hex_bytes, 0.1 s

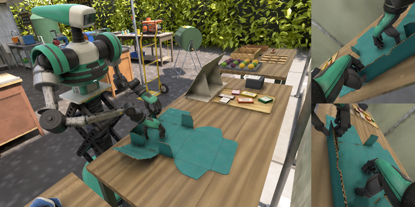R -64 601 780, 0 100 -1, 97 0 23, 58, tips 15 10 125, 21 84 126, 4 83 125, -13 84 122, -27 86 109. L -63 562 945, 14 99 -10, -83 17 53, 6, tips 14 -42 120, 21 -60 123, 4 -66 123, -12 -67 122, -28 -69 109. Base. Camera 618, -4 46 89, 100 9 0

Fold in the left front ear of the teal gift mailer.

8008008008008008009BE8007F480080080C80080080080080080080080080080081680A7FE800800800FFF7F781E80F8007F3802800800800800800800800800800800800800
